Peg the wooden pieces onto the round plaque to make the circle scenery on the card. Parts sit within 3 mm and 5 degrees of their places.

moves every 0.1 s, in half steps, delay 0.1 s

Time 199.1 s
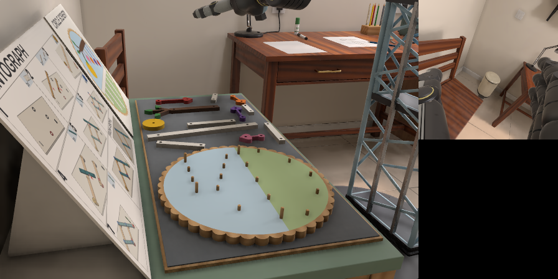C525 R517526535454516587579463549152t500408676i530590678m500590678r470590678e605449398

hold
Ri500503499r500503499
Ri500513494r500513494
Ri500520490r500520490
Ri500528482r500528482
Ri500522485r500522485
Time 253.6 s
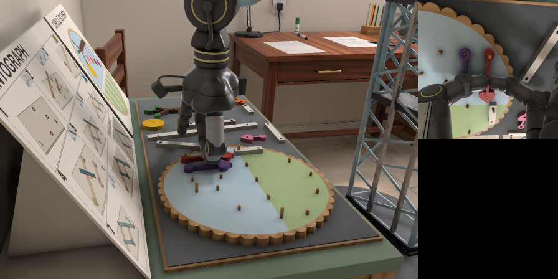C525 R506586410499600504477496597000t500487658i530612667m500510660r470611667e601450399

Ri500510492r500510492
Ri500507494r500507494
Rr500505496
R499490503i500502498
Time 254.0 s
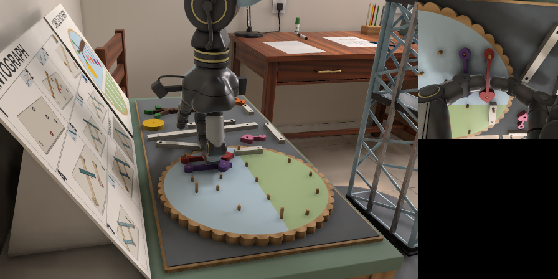C525 R506586410499600504477496597005t500485658i530623658m500513660r470622659e601450399

R497472504
R492452514494506506500t500496500i500501499m500503500
R484438529486514512500
R473444550484524513500t500497500m500503500
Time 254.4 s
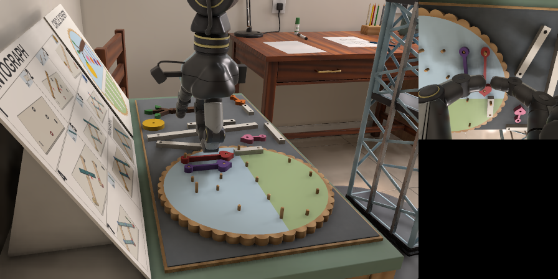C525 R505579412496600501480498598007t500483658i530624657m500514660r470624657e602446399

R459464566490532508500
R456496568503534496500e447506516
R459524557512530484500
R472540541514522483500
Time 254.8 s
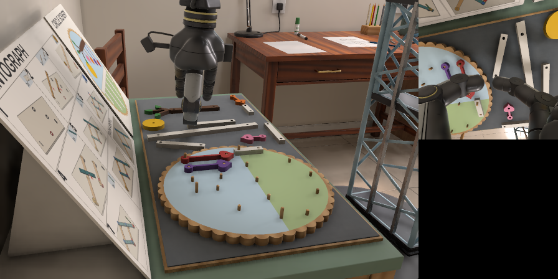C525 R497574425494600499502501600011t500481658i530624657m500516660r470624657e595439400

R482538521509512491500
R495526507
R499510503
hold
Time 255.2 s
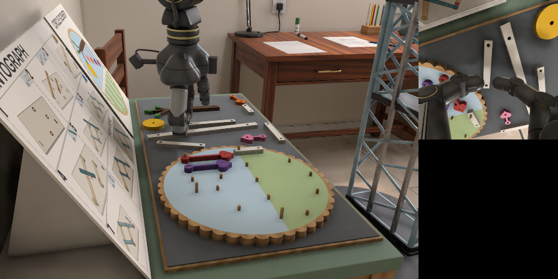C525 R494581429500600505510495599012t500481658i530624657m500516660r470624657e586446404

hold
R502502499
R504512500
R506524499
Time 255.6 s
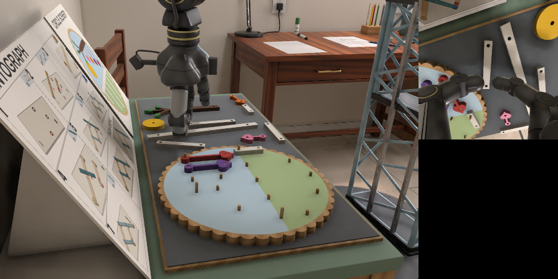C525 R494581429500600504510496599012t500481658i530624657m500516660r470624657e586446404

R506530499
R504530500
R503524501
R501518502
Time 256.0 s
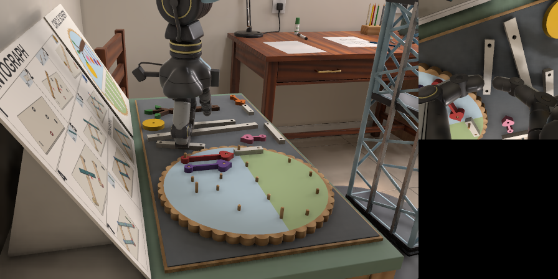C525 R495588429500600505510495599012t500481658i530624657m500516660r470624657e586450404

R500510500
R500506500
hold
hold
